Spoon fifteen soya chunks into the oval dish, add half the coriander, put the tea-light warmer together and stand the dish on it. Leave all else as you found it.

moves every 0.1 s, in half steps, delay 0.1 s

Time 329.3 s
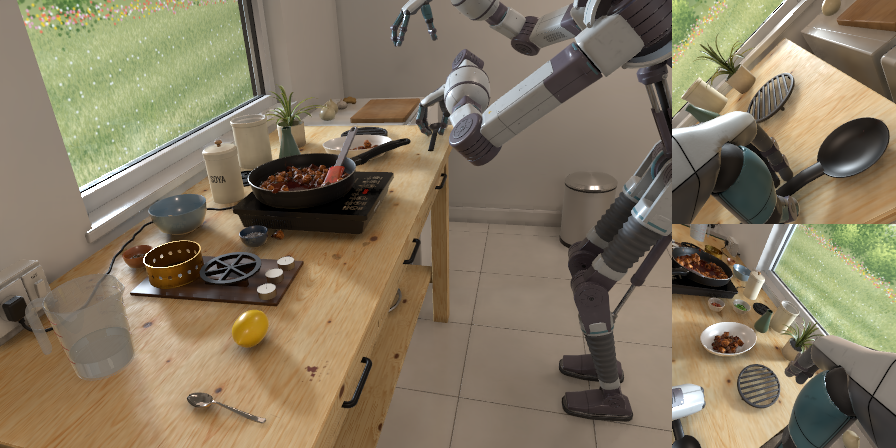C525 R568561760500600500404500471119t521486652i530630654m506630655e681573786 L576636720496599485596500473029t522469653i530419654m506419654e587615612

Lt500510500i500489500m500488500
Lt500511500i500489500m499489500
Lt500511500i500489500m499489500
Lt500512500i500489500m500489500
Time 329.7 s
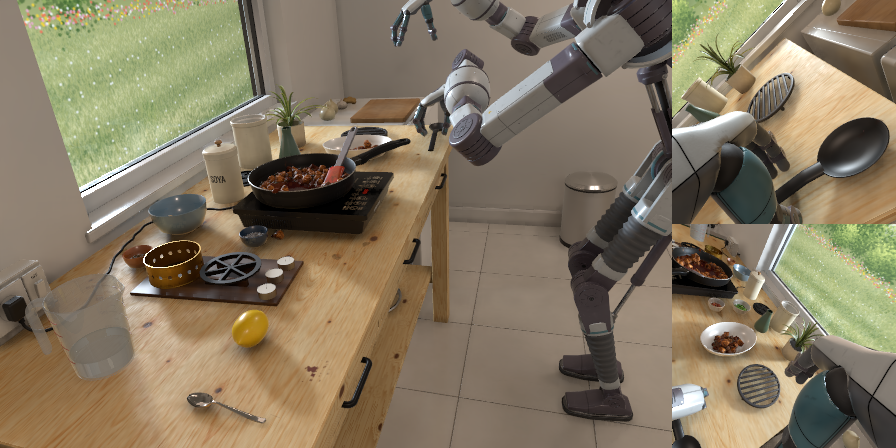C525 R568561760500600500404500471119t521486652i530630654m506630655e681573786 L576636720496599485596500473057t522481653i530404655m506404654e587615612

Lt500512500i500489500m500489500
Lt500512500i500489500m500489500
Lt500511500i500489500m500489500
Lt500511500i500489500m500489500
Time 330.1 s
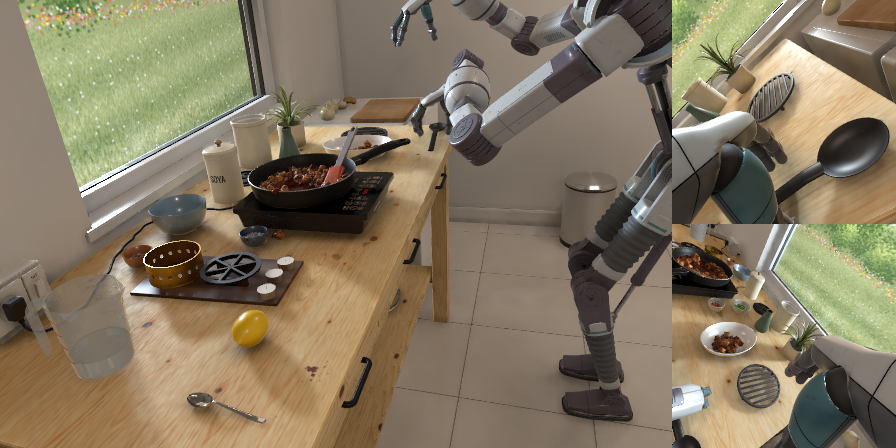C525 R568561760500600500404500471119t521486652i530630654m506630655e681573786 L576636720496599485596500473085t521496653i530390655m506390655e587615612

Lt500511500i500489500m500489500
Lt500511499m500489500
Lt500509498i500494500m500489500
Li500494499m500492500
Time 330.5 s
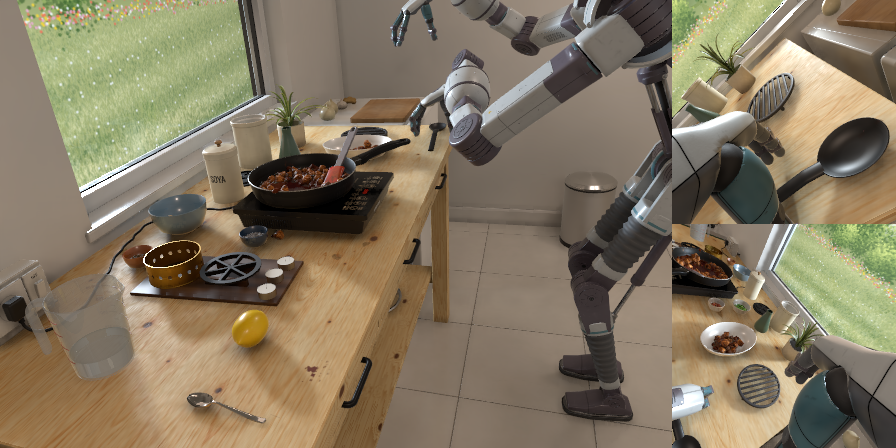C525 R568561760500600500404500471119t521486652i530630654m506630655e681573786 L576636720496599485596500473113t521510653i530377655m506376655e587615612

Li500494499
Li500496499
hold
hold
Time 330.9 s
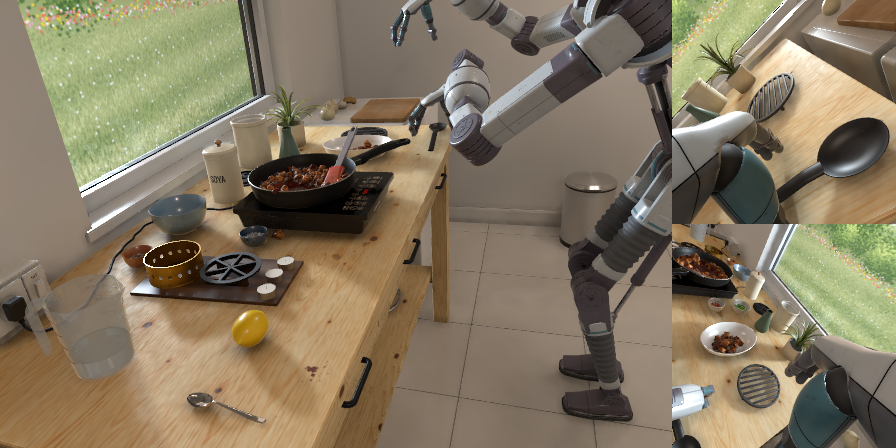C525 R568561760500600500404500471119t521486652i530630654m506630655e681573786 L576636720496599485596500473119t521514652i530370654m506370655e587615612

hold
hold
L500486500
L500462500
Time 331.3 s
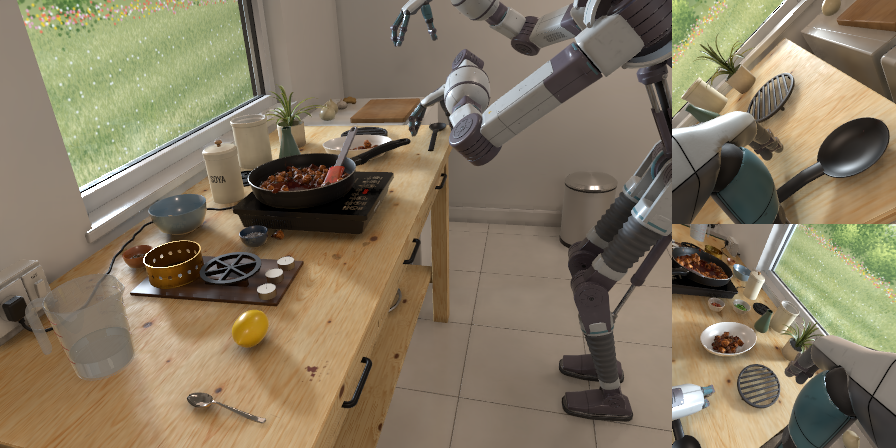C525 R568561760500600500404500471119t521486652i530630654m506630655e681573786 L576636720496599485596500473119t521514652i530370654m506370655e587615612

L497444497e483474511
L493440490e452442499
L479448473500502500500e424416471
L458458448501506499500e410404434
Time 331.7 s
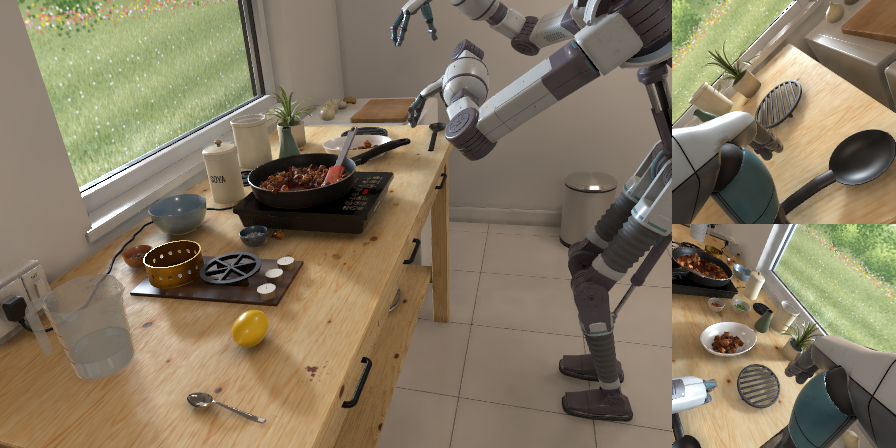C525 R568561761500600500404500471119t521486652i530630654m506630655e681573786 L575625719495599485596501473119t521514652i530370654m506370655e578604611

L443470427501510496500e411402403
L432476413503512494500e417398380
L428480408503512494500e435412373
L426482410504512496500e461444374
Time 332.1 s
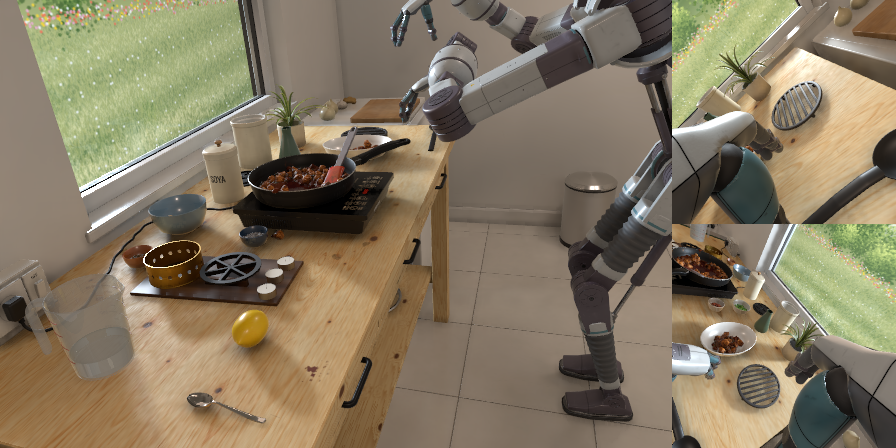C525 R568561760500600500404500471119t521486652i530630654m506630655e681573786 L563619704495599487594500466119t521514652i530370654m506370655e562584588

L425486414504512496500e481472379
L419486417503512497500e490480384
L415488421503512497500e497480391
L412492427503512497500e509496400
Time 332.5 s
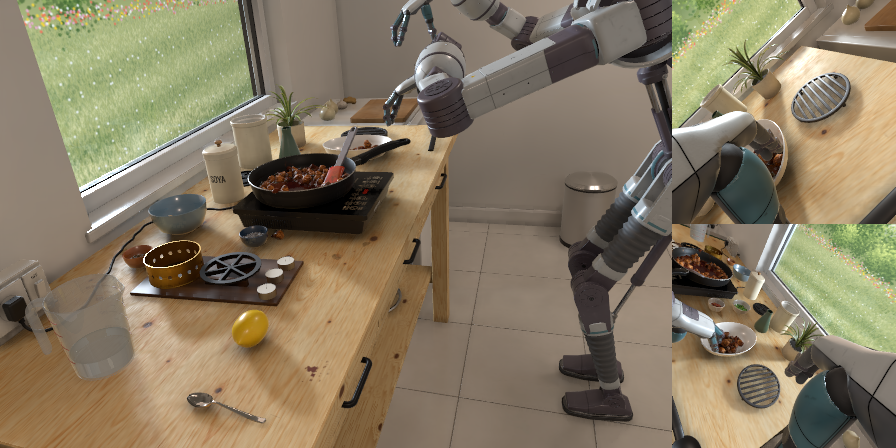C525 R568561760500600500404500471119t521486652i530630654m506630655e681573786 L548616686495599489591500458119t521514652i530370654m506370655e559579564

L408494431504512496500e513500410
L406500435503514497500
L402498439504514499500
L400500441504514499500
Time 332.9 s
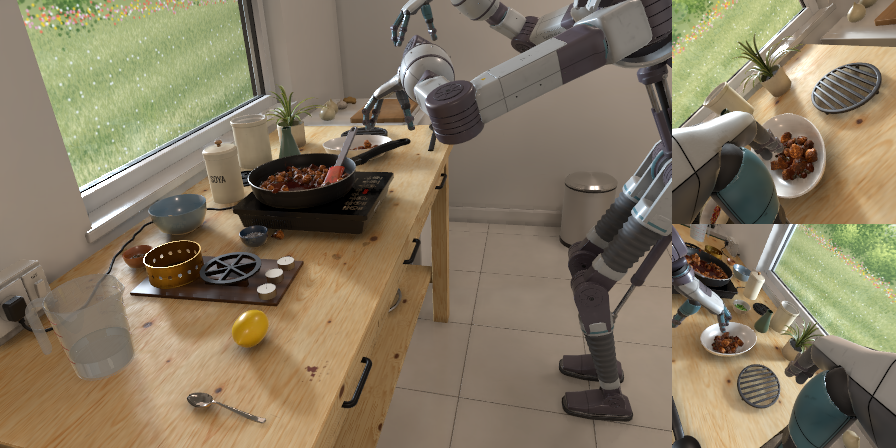C525 R568561760500600500404500471119t521486652i530630654m506630655e681573786 L528615672497600491586499449119t521514652i530370654m506370655e561578547

L399500442504512499500
L398500446504512499500e506480455
L395500452504512499500
L392498457504512499500
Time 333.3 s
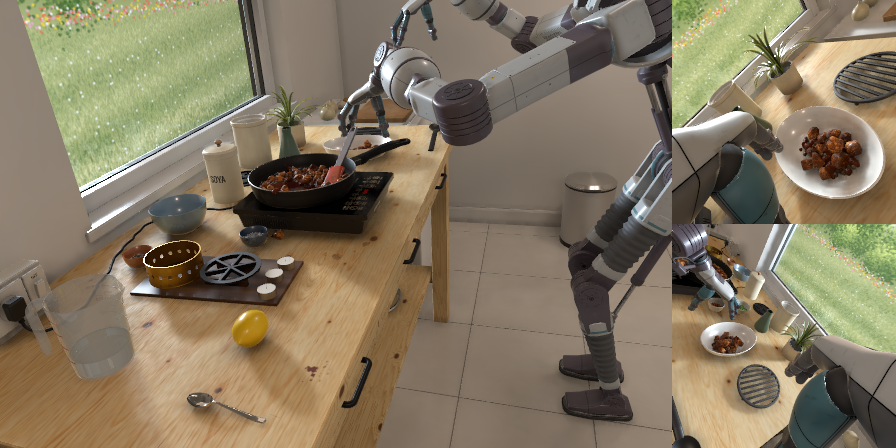C525 R568561760500600500404500471119t521486652i530630654m506630655e681573786 L507615661498600494581498441119t521514652i530370654m506370655e563574538

L392500463504512499500
L390500470504512499500
L389500474504512499500e488486522
L387500481504512499500e485484537
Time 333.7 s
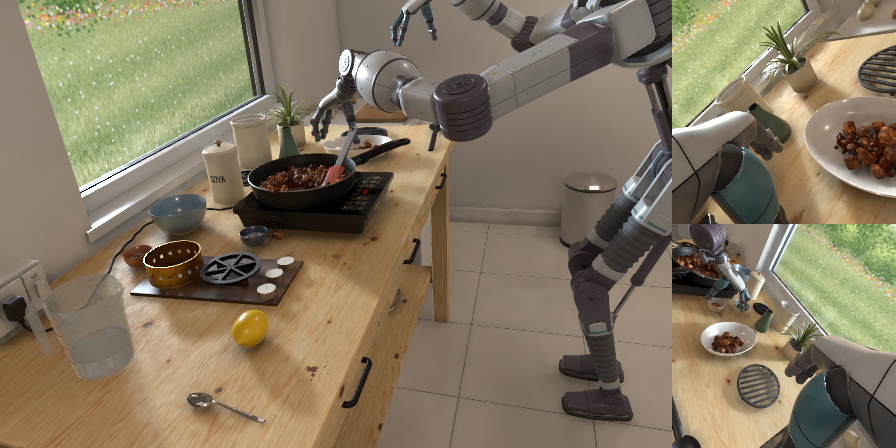C525 R568561760500600500404500471119t521486652i530630654m506630655e681573786 L484615654499600497575498434119t521514652i530370654m506370655e561571540

L389500483503512500500e484486549
L393500487503512500500e484488561
L408502489504510501500e484488558
L429500493503508503500
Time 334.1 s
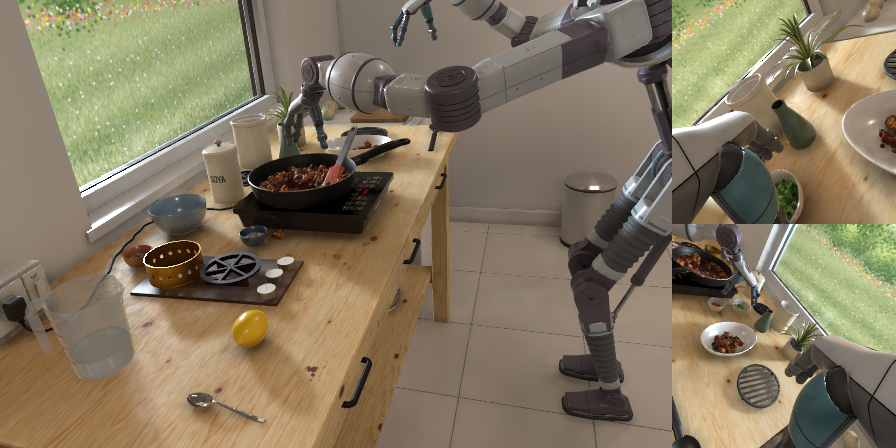C525 R568561760500600500404500471119t521486652i530630654m506630655e681573786 L461615650501600499568499427119t521514652i530370654m506370655e557568552

L456500495
L482500498
hold
L501500501500500500500
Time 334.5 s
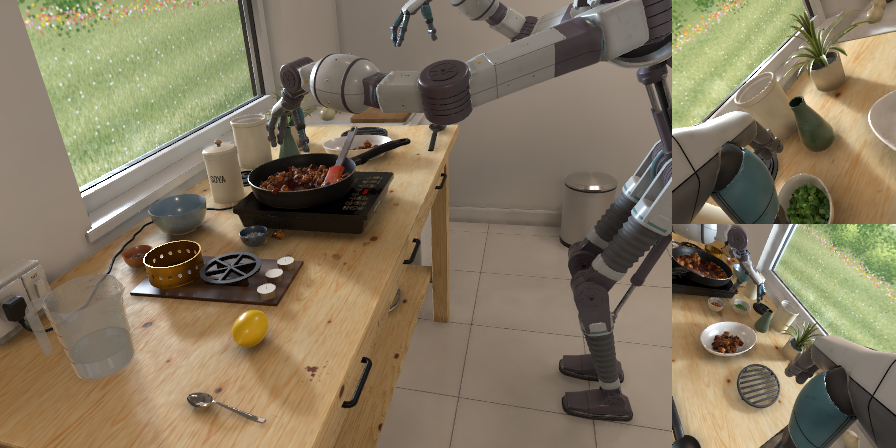C525 R568561760500600500404500471119t521486652i530630654m506630655e681573786 L453615649500600500566500425119t521514652i530370654m506370655e556567556

hold
hold
hold
hold
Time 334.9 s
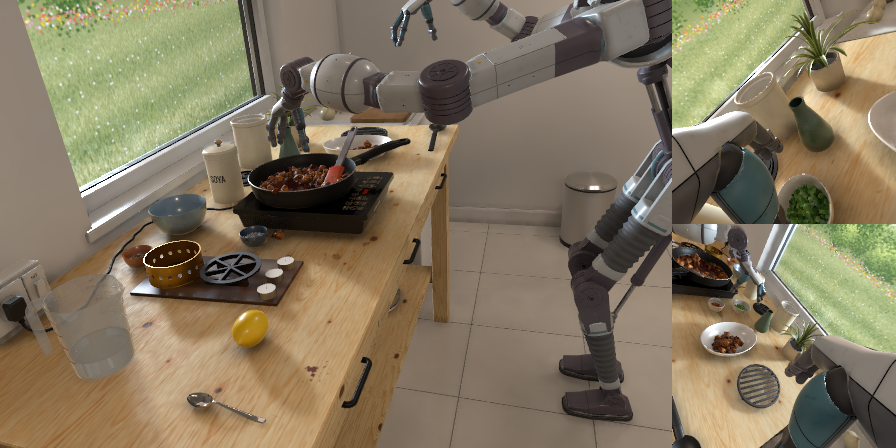C525 R568561760500600500404500471119t521486652i530630654m506630655e681573786 L454615649500600500566500425119t521514652i530370654m506370655e556567556

hold
hold
hold
hold
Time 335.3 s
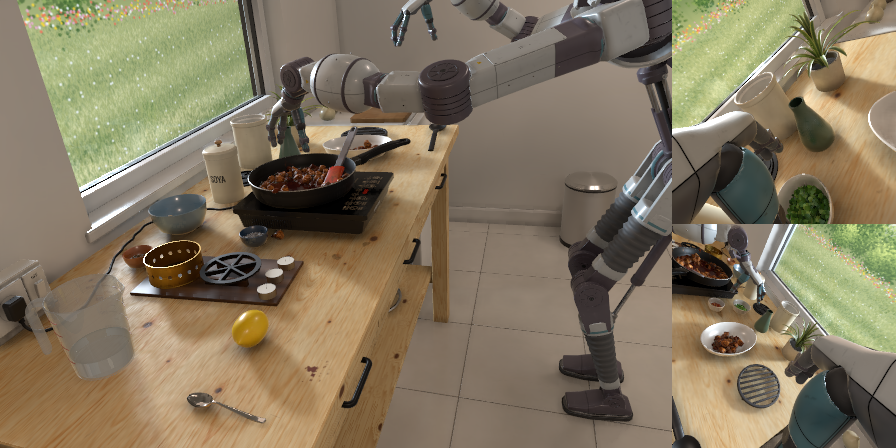C525 R568561760500600500404500471119t521486652i530630654m506630655e681573786 L454615649500600500566500425119t521514652i530370654m506370655e556567556

hold
hold
hold
hold
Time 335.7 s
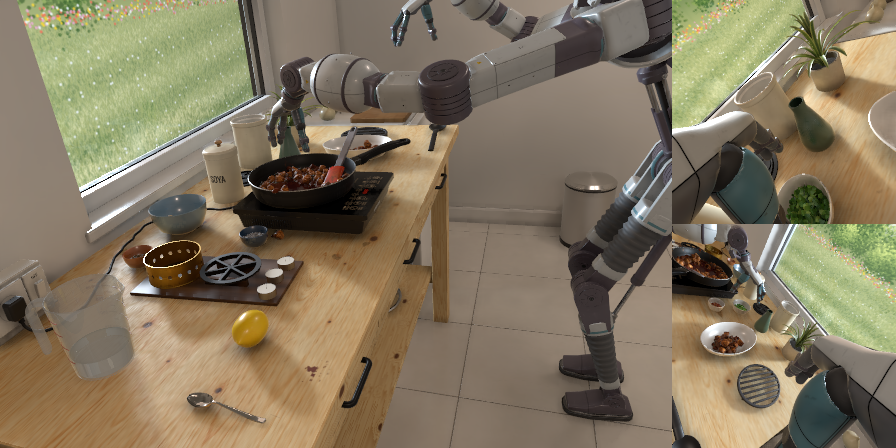C525 R568561760500600500404500471119t521486652i530630654m506630655e681573786 L454615649500600500566500425119t521514652i530370654m506370655e556567556

hold
hold
hold
hold
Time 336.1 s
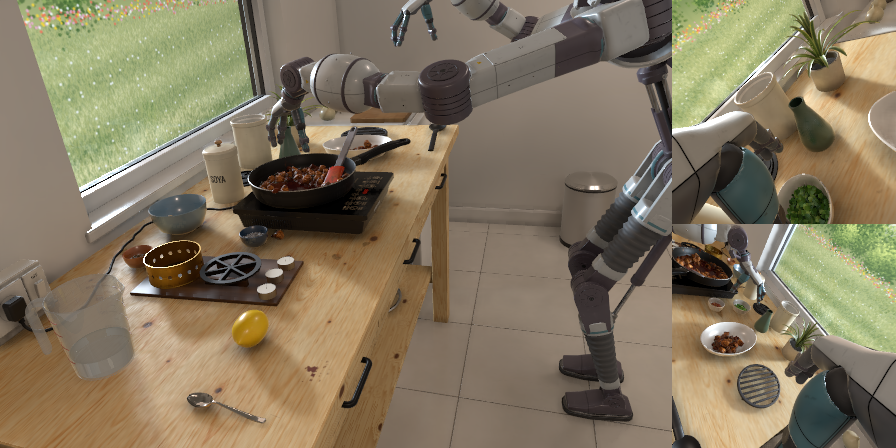C525 R568561760500600500404500471119t521486652i530630654m506630655e681573786 L454615649500600500566500425119t521514652i530370654m506370655e556567556

hold
hold
hold
hold
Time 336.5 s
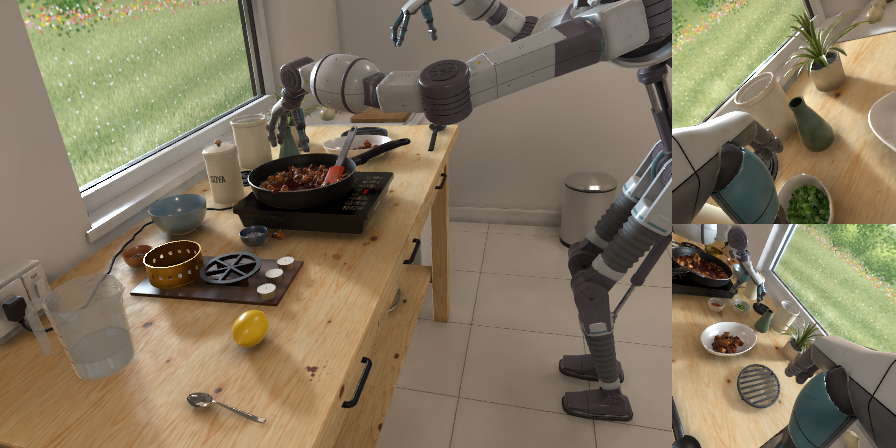C525 R568561760500600500404500471119t521486652i530630654m506630655e681573786 L454615649500600500566500425119t521514652i530370654m506370655e556567556

L500518500
L500536497
L500552497
L500552497
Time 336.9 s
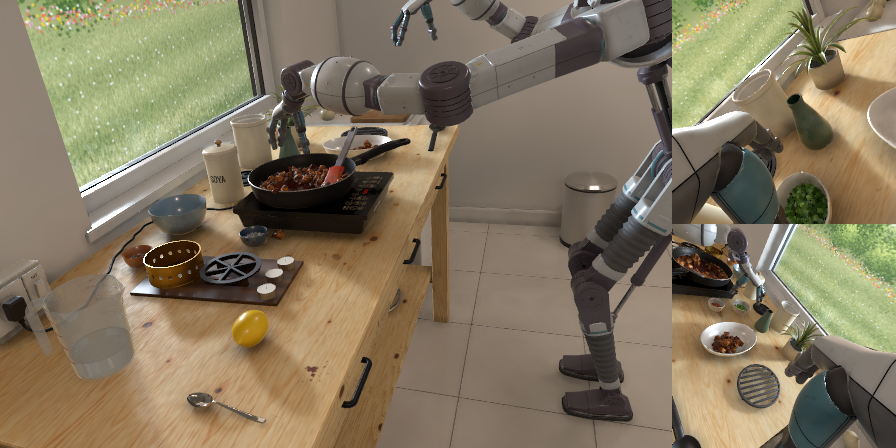C525 R568561760500600500404500471119t521486652i530630654m506630655e681573786 L454620649500600500566500425119t521514652i530370654m506370655e557570557

L500548500
L501538501
L501534501
L500530500
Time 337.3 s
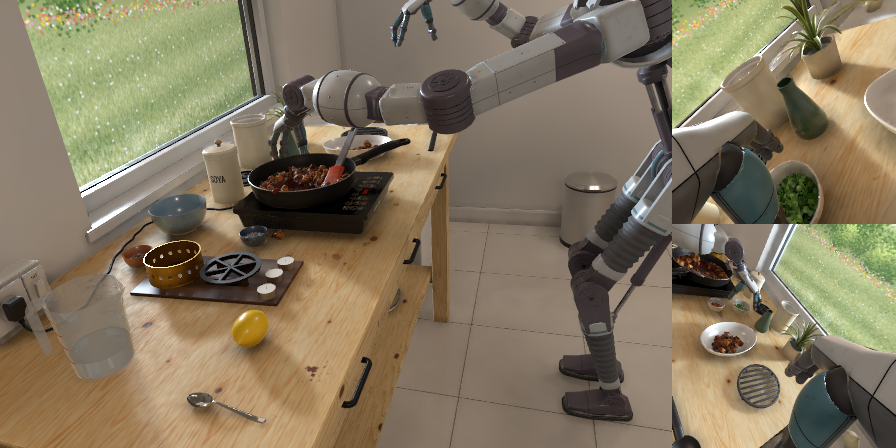C525 R568561760500600500404500471119t521486652i530630654m506630655e681573786 L454629649500600500566500425119t521514652i530370654m506370655e558575558

L500520500
hold
hold
hold
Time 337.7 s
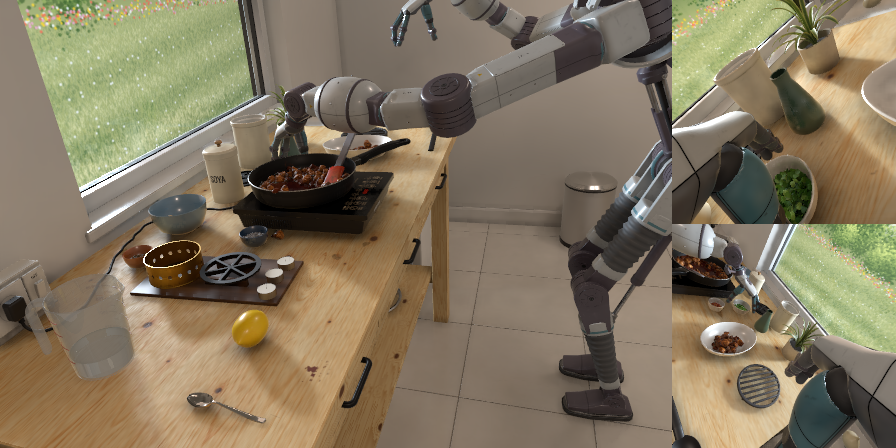C525 R568561760500600500404500471119t521486652i530630654m506630655e681573786 L454633649500600500566500425119t521514652i530370654m506370655e559576558

hold
hold
hold
Lt500497501
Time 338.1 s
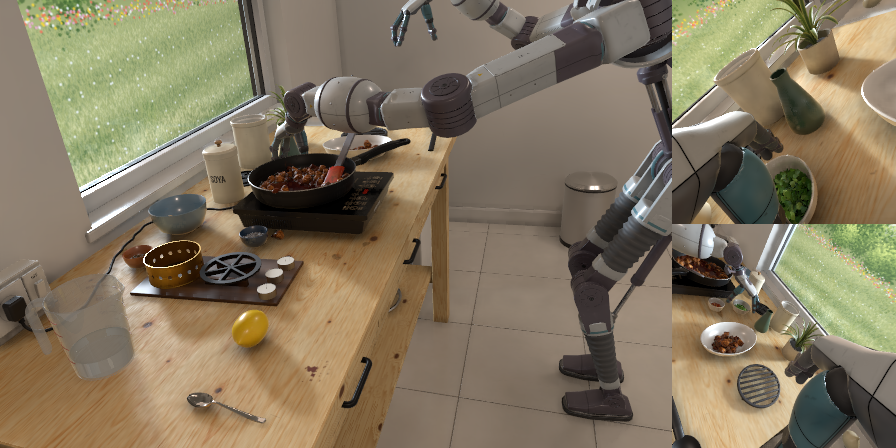C525 R568561760500600500404500471119t521486652i530630654m506630655e681573786 L454633649500600500566500425119t521514652i530370654m506370655e559576558

Lt500491502i500504501m500503500
Lt500490502i500505501m500505500
Li500504501
Lt500496500i500505500m500504500
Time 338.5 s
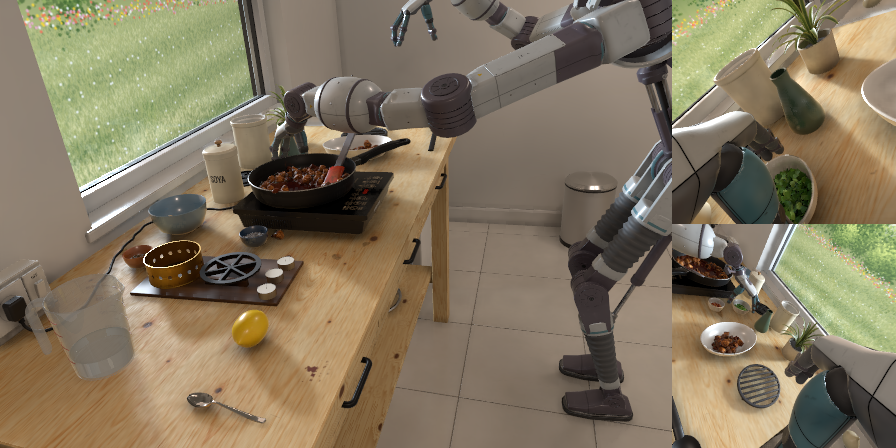C525 R568561760500600500404500471119t521486652i530630654m506630655e681573786 L454633649500600500566500425110t521505654i530375655m506374655e559576558

Lt500497500i500505500m500505500
hold
Lt500497500i500504500m500505500
Lt500497500i500504500m500505500
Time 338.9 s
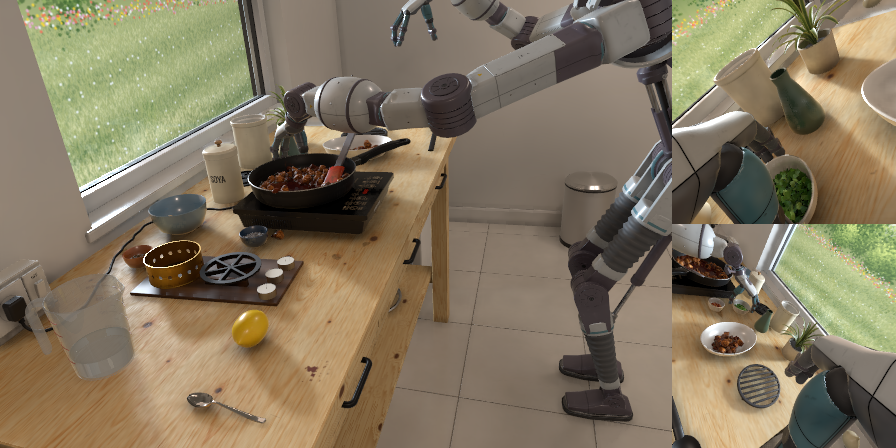C525 R568561760500600500404500471119t521486652i530630654m506630655e681573786 L454633649500600500566500425102t522502654i530380655m506379655e559576558

Lt500497500i500504500m500505500
Lt500497500i500504500m500505500
Lt500502500i500504500m500505500
Li500504500m500505500
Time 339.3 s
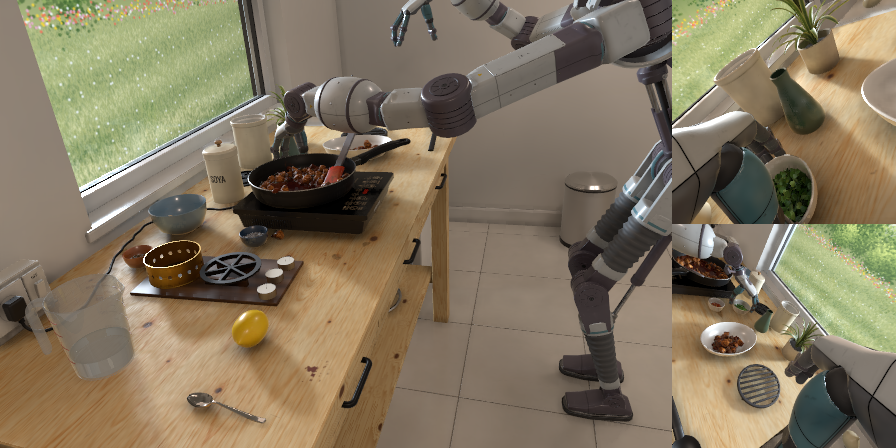C525 R568561760500600500404500471119t521486652i530630654m506630655e681573786 L454633649500600500566500425093t522499654i530386655m506385655e559576558

Lt500501500i500499500m500499500
Lt500491501i500503501m500501500
Lt500484501i500507501m500503500
Lt500481500i500511500m500506499
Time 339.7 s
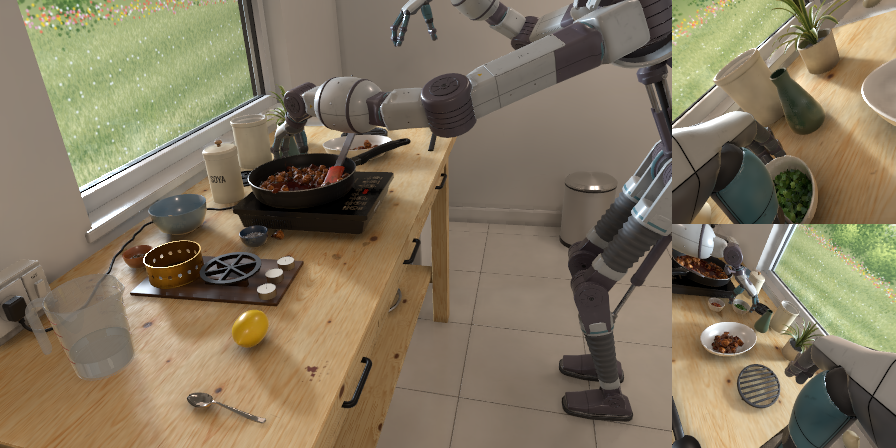C525 R568561760500600500404500471119t521486652i530630654m506630655e681573786 L454633649500600500566500425092t522498654i530387655m506386655e559576558

hold
Li499511500m500507499
L500486500m500507500
L500468500
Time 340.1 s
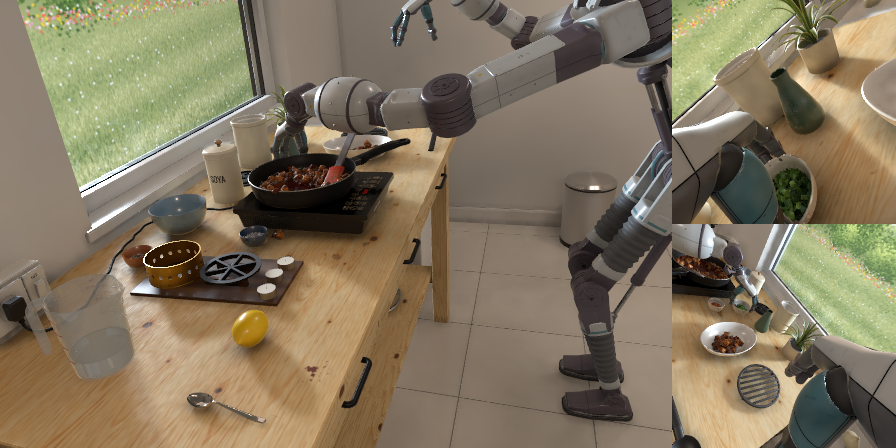C525 R568561760500600500404500471119t521486652i530630654m506630655e681573786 L454633649500600500566500425089t521497653i530388655m506386654e559576558

L500450500e493472490
L501442499
L500442500
L500454500
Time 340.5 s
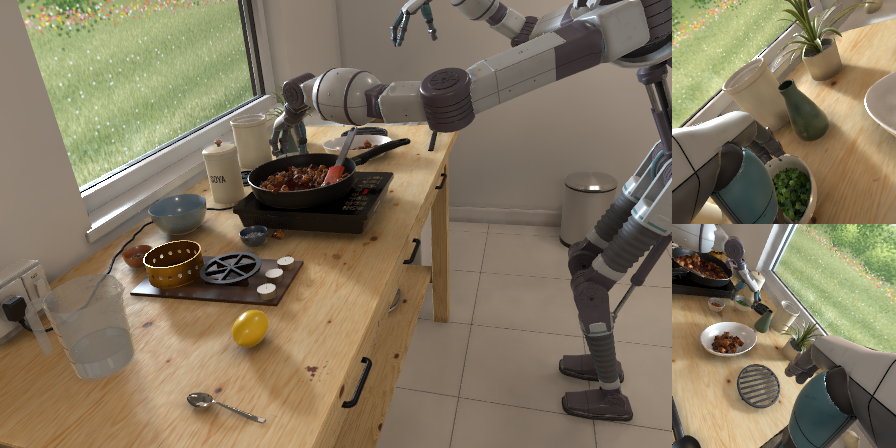C525 R568560760500600500404500471119t521486652i530630654m506630655e681573786 L454622649500600500566500425089t521497653i530388655m505387654e557570556

L500472500
L500486500
L500498500
hold
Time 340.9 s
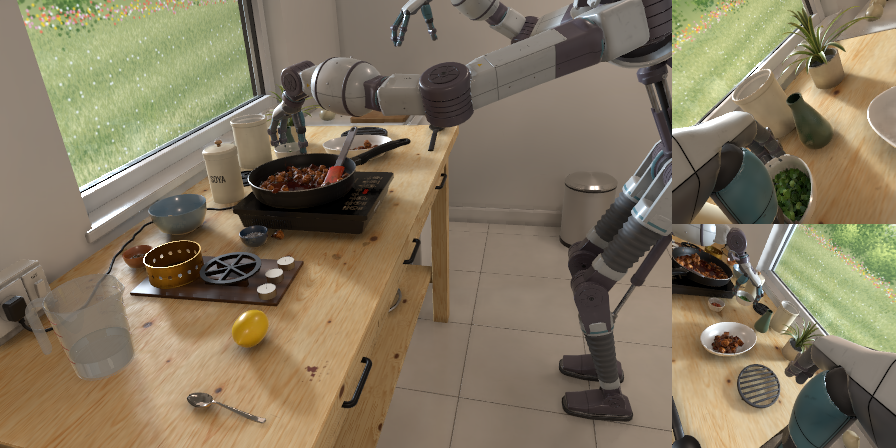C525 R568561760500600500404500471119t521486652i530630654m506630655e681573786 L454618649500600500566500425089t521497653i530388655m505387654e557569556

hold
hold
hold
hold
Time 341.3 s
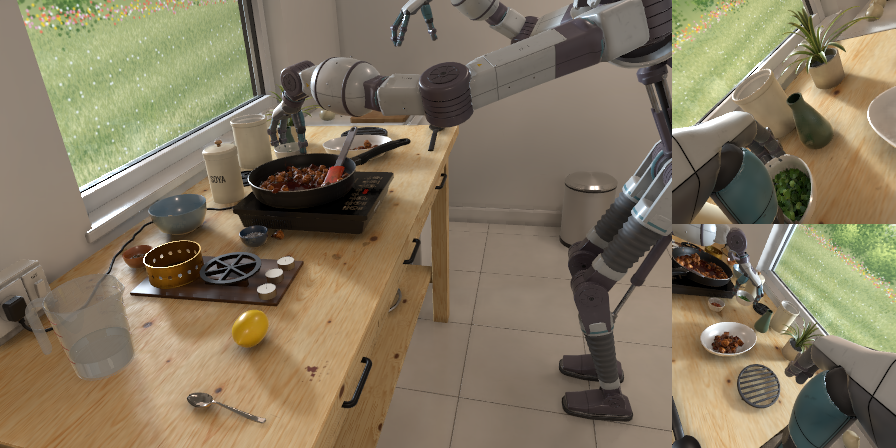C525 R568561760500600500404500471119t521486652i530630654m506630655e681573786 L454618649500600500566500425089t521497653i530388655m505387654e557569556

hold
hold
hold
hold
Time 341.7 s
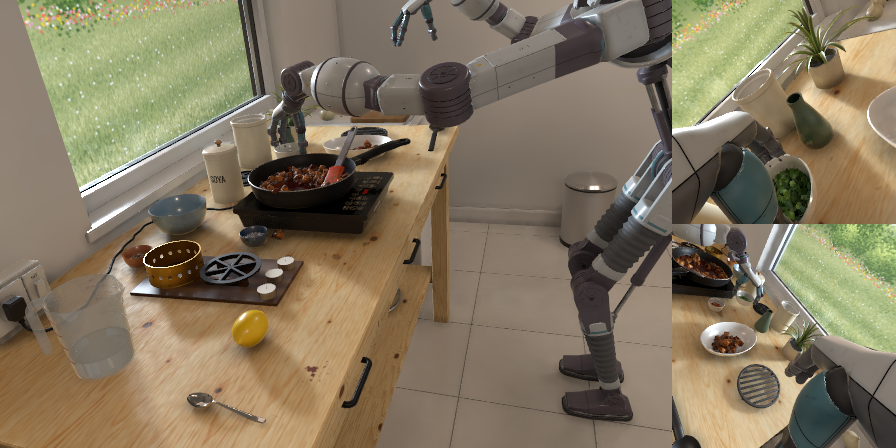C525 R568561760500600500404500471119t521486652i530630654m506630655e681573786 L454618649500600500566500425089t521497653i530388655m505387654e557569556

hold
hold
hold
hold
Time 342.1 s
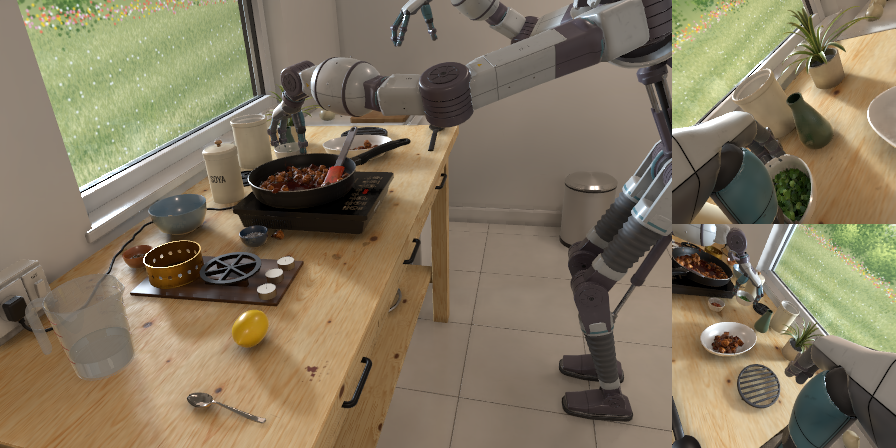C525 R568561760500600500404500471119t521486652i530630654m506630655e681573786 L454618649500600500566500425089t521497653i530388655m505387654e557569556

hold
hold
hold
hold
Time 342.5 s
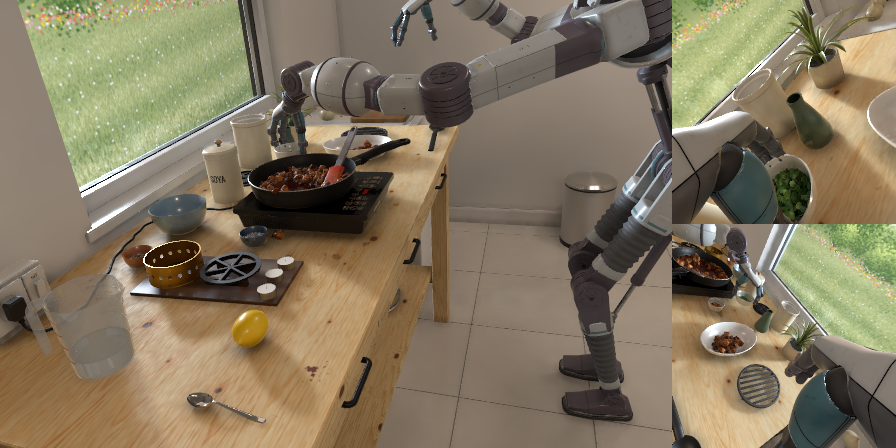C525 R568561760500600500404500471119t521486652i530630654m506630655e681573786 L454618649500600500566500425089t521497653i530388655m505387654e557569556

hold
hold
hold
L508476509500502500500
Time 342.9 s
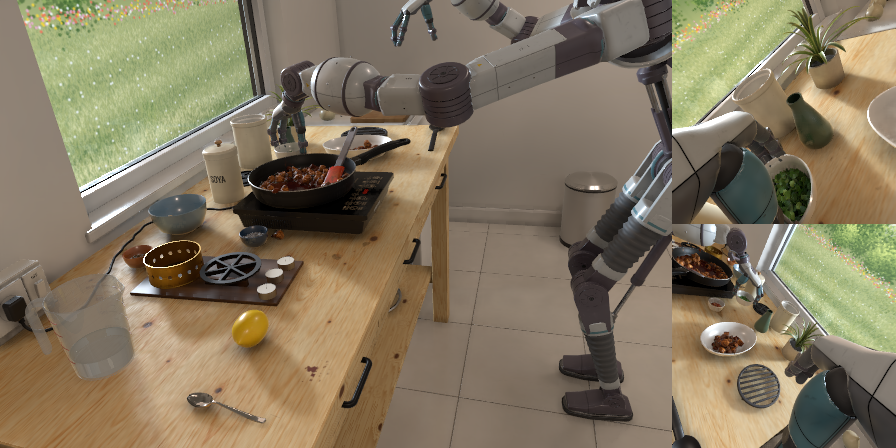C525 R568561760500600500404500471119t521486652i530630654m506630655e681573786 L454618649500600500566500425089t521497653i530388655m505387654e557569556

L520450517500504500500
L531420529500508500500
L539412535500510500500e492462497
L549416545500514500500
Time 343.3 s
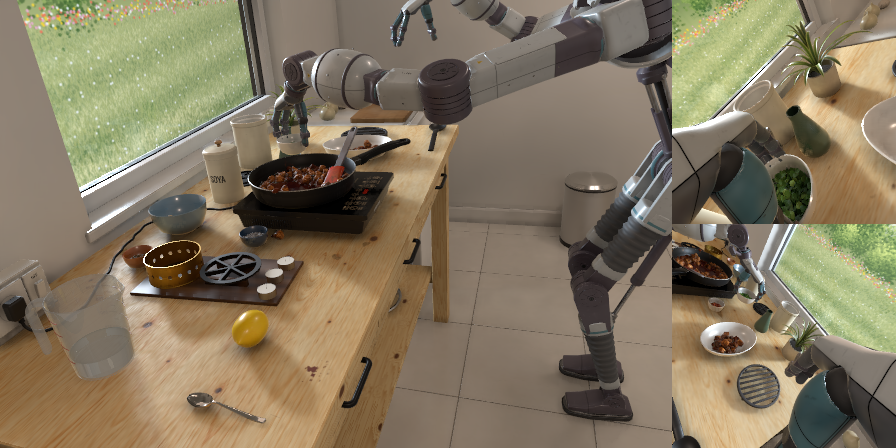C525 R568561760500600500404500471119t521486652i530630654m506630655e681573786 L458606653500600500563500423089t521497653i530388655m505387654e556564555

L557438550499516499500
L567472563499518499500
L574500570500520500500
L571530568501518499500
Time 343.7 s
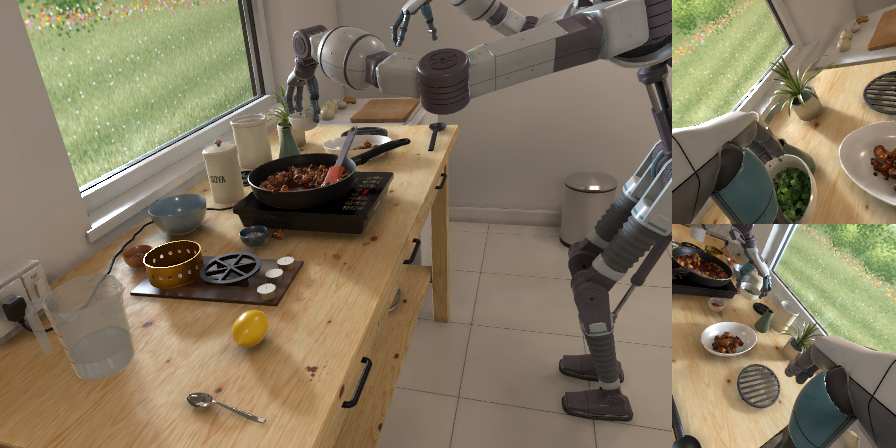C525 R568561760500600500404500471119t521486652i530630654m506630655e681573786 L471596664499600500554500416089t521497653i530388655m505387654e555563557

L563546556501516499500e504526513
L546548542500512497500e504522510
L534534529501510499500
L518522516
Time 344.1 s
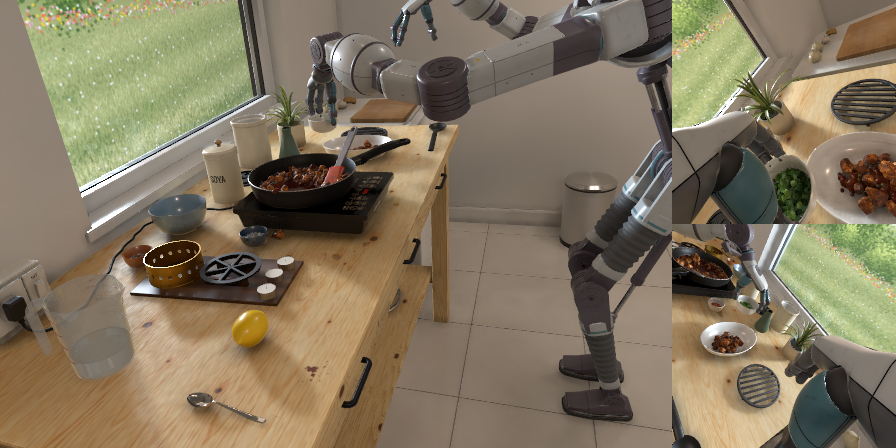C525 R568561760500600500404500471119t521486652i530630654m506630655e681573786 L483604675500600500545500411089t521497653i530388655m505387654e556568559

L506506506500502500500
hold
hold
hold
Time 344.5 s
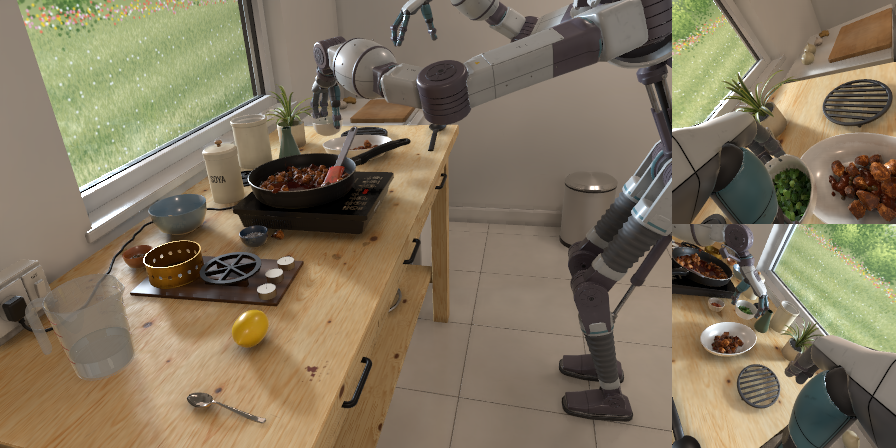C525 R568561760500600500404500471119t521486652i530630654m506630655e681573786 L484606677500600500543500410089t521497653i530388655m505387654e556568559

hold
hold
hold
hold
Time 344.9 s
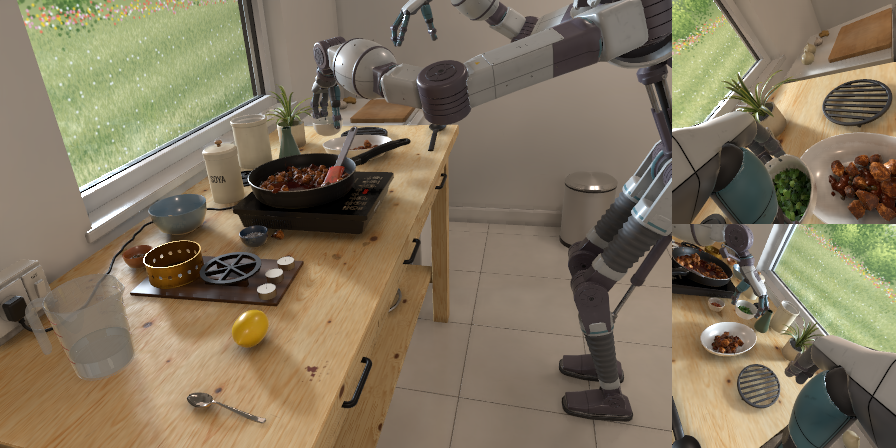C525 R568561760500600500404500471119t521486652i530630654m506630655e681573786 L484606677500600500543500410089t521497653i530388655m505387654e556568559

hold
hold
hold
hold
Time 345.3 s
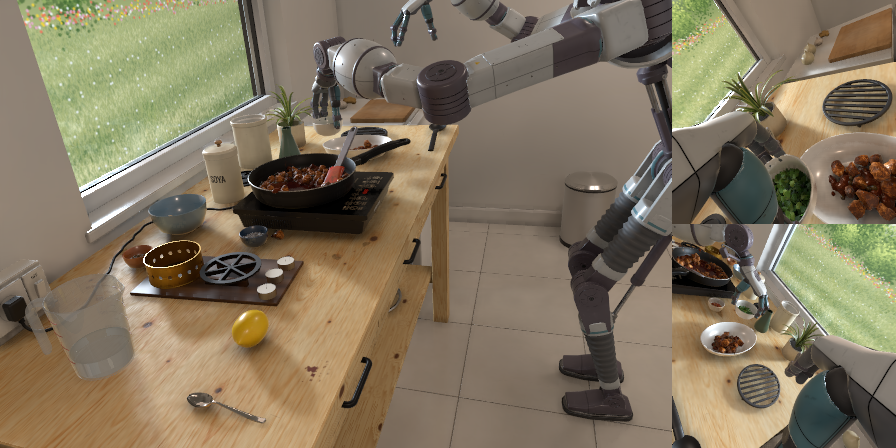C525 R568561760500600500404500471119t521486652i530630654m506630655e681573786 L484606676500600500543500410089t521497653i530388655m505387654e556568559

L506500503497500508500
L511502506493500518500
L518504510487500527500
L524504513484500532500
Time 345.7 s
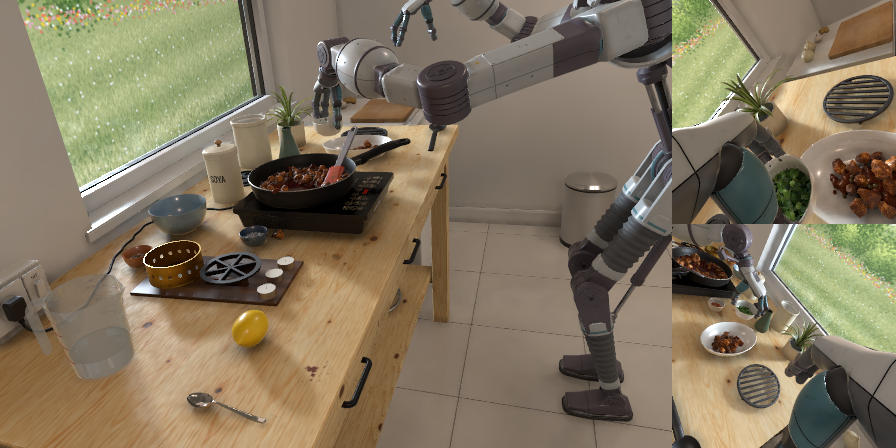C525 R568561760500600500404500471119t521486652i530630654m506630655e681573786 L485607677492600496543500410089t521497653i530388655m505387654e556568558

L525506515482500537500
L525510515482500537500
L525510515482500537500
L524510513482500537500
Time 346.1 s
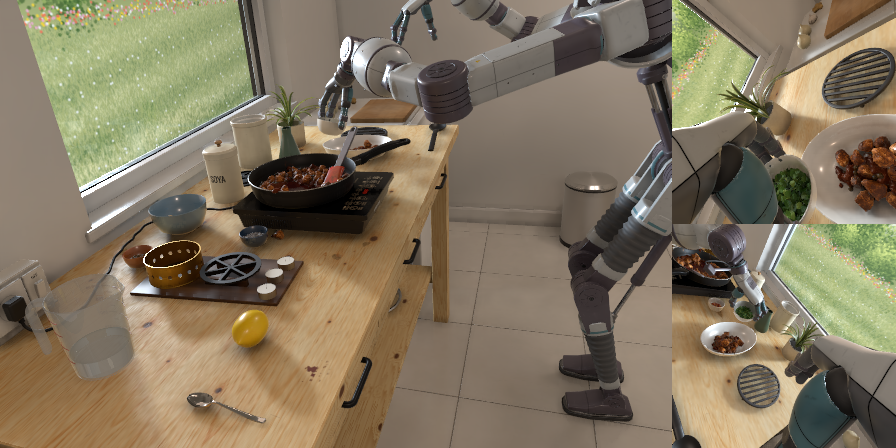C525 R568561760500600500404500471119t521486652i530630654m506630655e681573786 L489608679467593484543500410089t521497653i530388655m505387654e556568557

L521506513482500537500
L521504513481502535500e497496517
L520498512480502536500e497494520
L518494510481500538500e497496520
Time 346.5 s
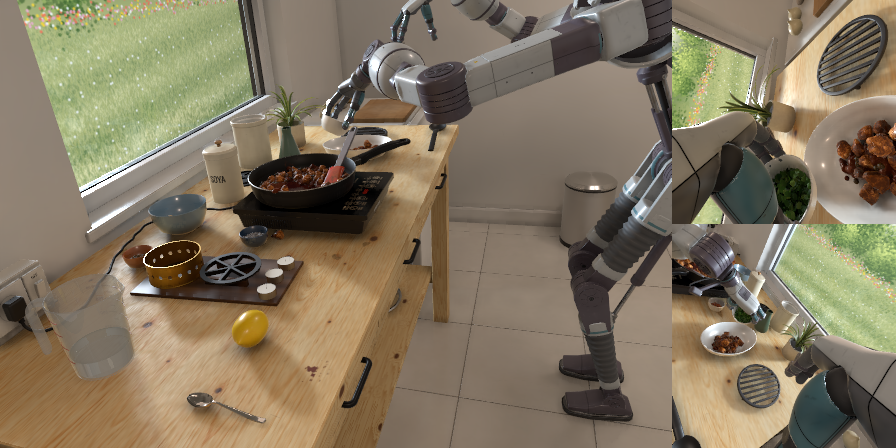C525 R568561760500600500404500471119t521486652i530630654m506630655e681573786 L492609681444579474543500410089t522497653i530388655m505387654e556567560

L515494507484500535500
L514494506484500532500
L511492506487500527500
L511496506488500522500
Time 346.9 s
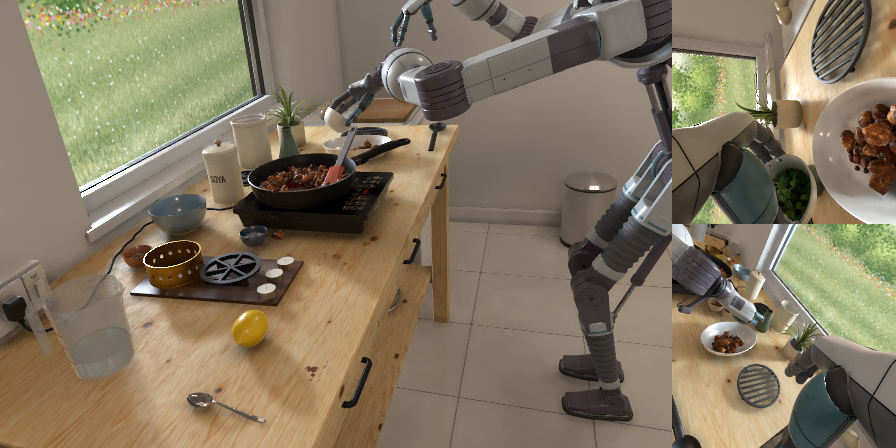C525 R568561760500600500404500471119t521486652i530630654m506630655e681573786 L495607683427559466543500410089t522497653i530388655m505387654e556568564

L508498503490500518500
L508498503491500517500
L507498504491500517500
L508500503491500517500
